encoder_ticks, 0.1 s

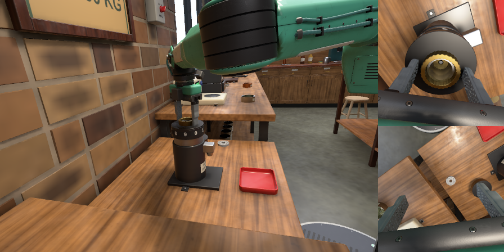R joints 107 17 -79 110 111 -99 96, 424 19 467, 0 0 -100, 0 100 0, 110. L joints 77 65 -82 107 83 -87 122, 547 376 226, 0 0 -100, -99 17 0, 70. Torso joints 696. Camera 119 901 429, 59 -74 -32, -79 -61 -6
3268,2240,1145,3299,3311,927,3143,110,2920,2789,1113,3264,2995,1057,3431,70,696

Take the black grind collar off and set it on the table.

3268,2240,1145,3299,3311,927,3143,110,2916,2790,1118,3268,2991,1057,3117,70,696
